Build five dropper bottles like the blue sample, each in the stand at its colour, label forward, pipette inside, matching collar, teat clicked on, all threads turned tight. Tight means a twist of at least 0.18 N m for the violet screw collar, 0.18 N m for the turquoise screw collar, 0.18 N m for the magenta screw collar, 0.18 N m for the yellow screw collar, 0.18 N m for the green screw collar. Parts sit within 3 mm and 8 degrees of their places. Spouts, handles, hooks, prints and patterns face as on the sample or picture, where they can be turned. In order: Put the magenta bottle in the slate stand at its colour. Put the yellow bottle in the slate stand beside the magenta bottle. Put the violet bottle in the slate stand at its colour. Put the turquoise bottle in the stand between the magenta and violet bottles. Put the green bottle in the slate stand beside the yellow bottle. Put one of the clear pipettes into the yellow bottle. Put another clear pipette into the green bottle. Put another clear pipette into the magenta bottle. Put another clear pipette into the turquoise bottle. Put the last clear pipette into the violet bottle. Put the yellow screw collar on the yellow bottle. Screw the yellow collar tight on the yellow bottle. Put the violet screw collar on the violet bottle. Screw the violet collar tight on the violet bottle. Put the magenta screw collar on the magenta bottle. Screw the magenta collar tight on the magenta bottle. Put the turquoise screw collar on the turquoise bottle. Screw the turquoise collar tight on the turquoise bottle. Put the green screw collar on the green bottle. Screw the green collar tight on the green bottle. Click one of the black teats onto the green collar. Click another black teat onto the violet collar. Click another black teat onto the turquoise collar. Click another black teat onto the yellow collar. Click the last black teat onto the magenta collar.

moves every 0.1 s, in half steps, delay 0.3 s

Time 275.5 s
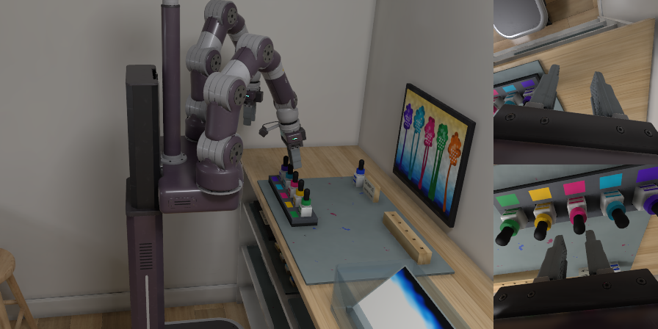C523 R546678687516599503477501597035e507574643 L509670765500600500529500596046e481564724

R479482476495492520500
R490492486497496509500
hold
hold
hold
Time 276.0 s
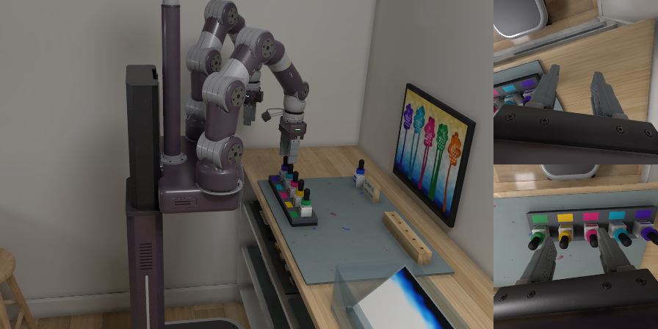C523 R539671679494600498469500595060e508571639 L509670765500600500529500596046e481564724

hold
hold
hold
hold
hold
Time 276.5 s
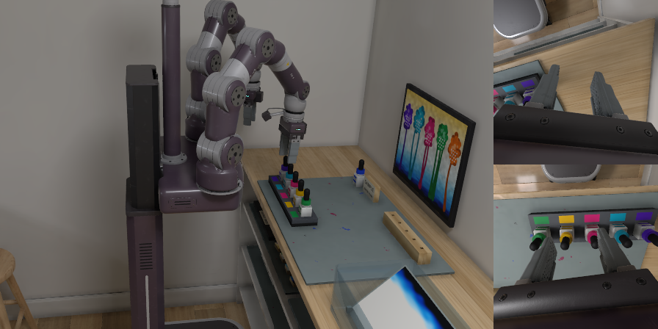C523 R539671679493600497468501595060e508571639 L509670765500600500529500596046e481564724

hold
hold
hold
hold
hold
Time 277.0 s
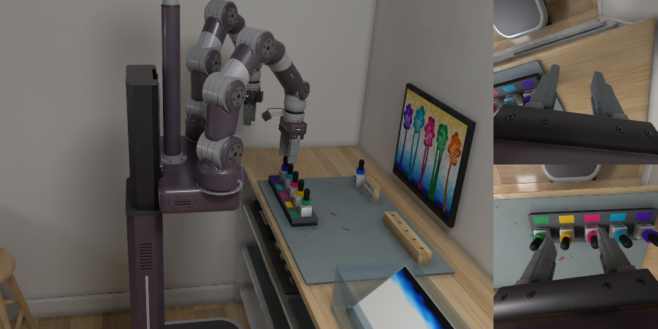C523 R539671679493600497468501595060e508571639 L509670765500600500529500596046e481564724

done
